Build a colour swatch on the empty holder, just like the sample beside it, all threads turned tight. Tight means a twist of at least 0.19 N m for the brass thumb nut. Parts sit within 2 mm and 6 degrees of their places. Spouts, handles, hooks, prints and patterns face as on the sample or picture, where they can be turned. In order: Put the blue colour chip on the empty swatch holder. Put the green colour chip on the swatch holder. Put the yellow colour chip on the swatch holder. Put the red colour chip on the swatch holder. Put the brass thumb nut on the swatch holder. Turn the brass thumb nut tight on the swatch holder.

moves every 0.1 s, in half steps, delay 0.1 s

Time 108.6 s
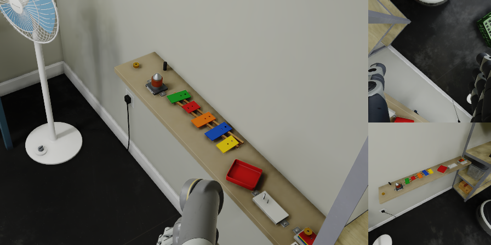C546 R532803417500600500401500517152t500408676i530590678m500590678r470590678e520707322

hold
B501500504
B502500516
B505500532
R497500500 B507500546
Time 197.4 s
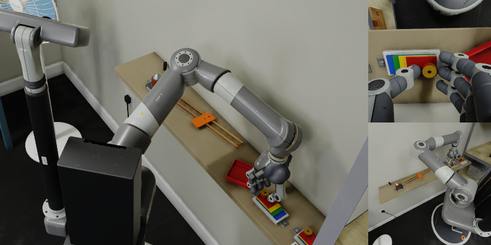C546 R597835499500600500446500584031t500472676i530525678m500526678r470525678e525763566

R499498498499398498500t500501500
R498500501500396500500
R501500502500396500500
R500498500500396500500
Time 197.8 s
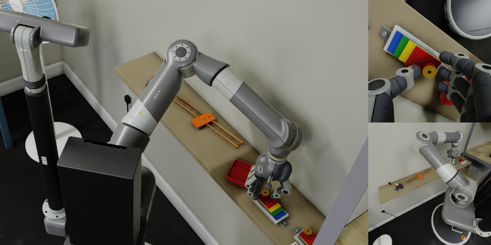C546 R597835499500600500404500527031t500472676i530525678m500526678r470525678e522749560

R500498500499396498500
R500500500499396498500
R500500500500396500500
R500498500500396500500
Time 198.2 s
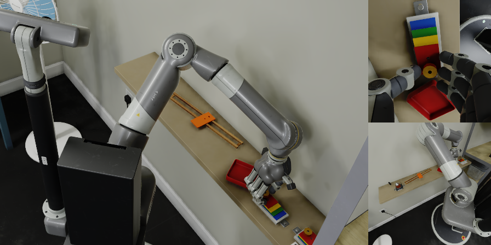C546 R597835499500600500414500449030t500473676i530525678m500526678r470525678e518734549

R499498498500396500500
R498500501500396500500
R500500500500396500500
R500498500500398500500
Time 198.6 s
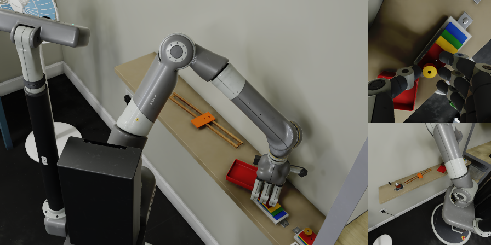C546 R597835499500600500478500402030t500473676i530525678m500526678r470525678e516723536

R500498500502396499500
R500500500502396499500
R499500498500396500500
R500500500500396500500
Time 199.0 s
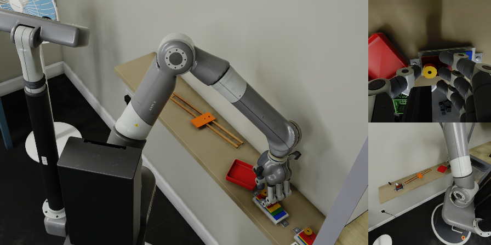C546 R597835499500600500555500417030t500473676i530525678m500526678r470525678e515717523

R500498500500396500500
R500498500500396500500
R498500501500396500500
R500500500500396500500
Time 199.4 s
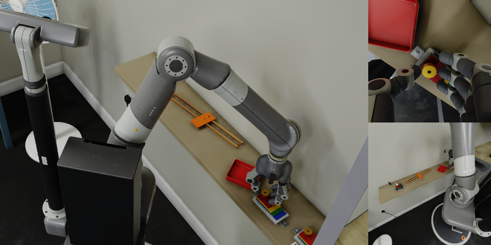C546 R597835499500600500599500483030t500473676i530525678m500526678r470525678e515714514

R500500500500396500500
R500500500500396500500
R500500500500396500500
R500500500500396500500
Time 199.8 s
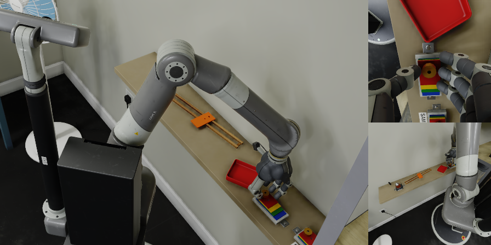C546 R597835499500600500586500551030t500473676i530525678m500526678r470525678e515712508

R500500500500396500500
R499500498500396500500
R500500500500398500500
R500500500500400500500
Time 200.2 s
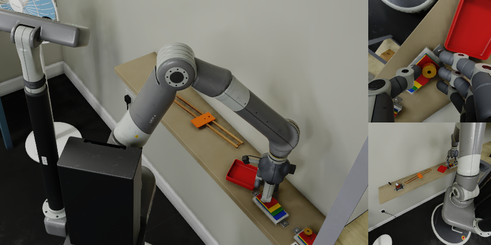C546 R597835499500600500512500599030t500473676i530525678m500526678r470525678e515711503

R500500500500400500500
R500500500500400500500t500502500i500499500r500499500
R500500500500420500500t500505500i500496500m500496500r500495500
R500498500500446500500t500505500
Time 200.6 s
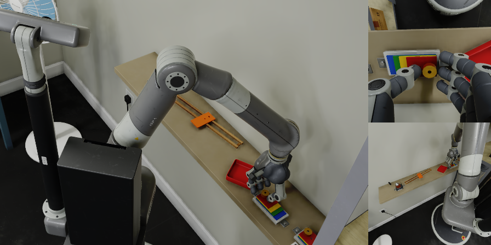C546 R597835499500600500439500579030t500473676i530525678m500526678r470525678e515711500

R498500501500482500500t500505500i500496500r500495500
R500502500500518500500t500501500i500495500m500496500r500496500
R498502501500554500500t500504499i500499500m500499500r500499500
R498500501500586500500t500509497i500498499m500497499r500498499
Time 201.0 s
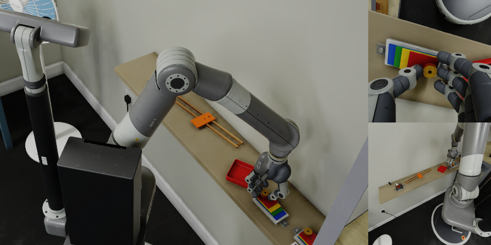C546 R597835499500600500425500566024t500476676i530521678m500523678r470520678e515711499

R498500501500600500500t500514495i500496498m500495498r500496498
R498502501500602500500m500494498r500496498
R498500501500602500500t500513495i500496499m500492498r500495499
R498500504500602500500
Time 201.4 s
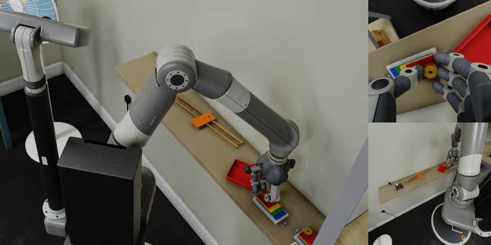C546 R597835498500600500489500599021t500479675i530516676m500523678r470516676e515711502

R500500506502602499500m500491498
R501500504502602499500i500499500
R501500504501604502500
R501500504501606502500e502506533
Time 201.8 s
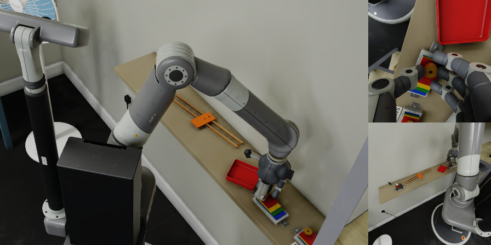C546 R597835498500600500563500578020t500480675i530514676m500523678r470513676e514712506

R503500503500606500500
R503500503500606500500t500511496
R504500502500608500500
R504500502500608500500
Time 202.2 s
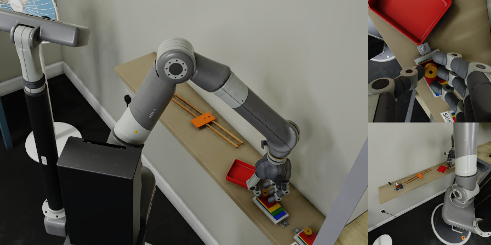C546 R597835499500600501600500507020t500480675i530514676m500523678r470513676e515713512

R504500502500608500500
R504500499500608500500
R504500499498608501500
R504500499498606501500t500510496r500501500
